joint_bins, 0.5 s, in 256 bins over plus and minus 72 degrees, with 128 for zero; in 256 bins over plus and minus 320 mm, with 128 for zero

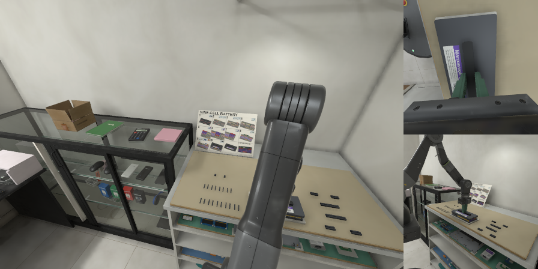R joints 5 39 96 0 45 -105, 505 -104 916, 0 0 -100, 98 17 0, 17. Torso joints 486. Base. Camera -84 34 1552, 80 33 -50, 38 -93 0

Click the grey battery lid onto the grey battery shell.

128 129 128 128 126 128 18 128 128 128 128
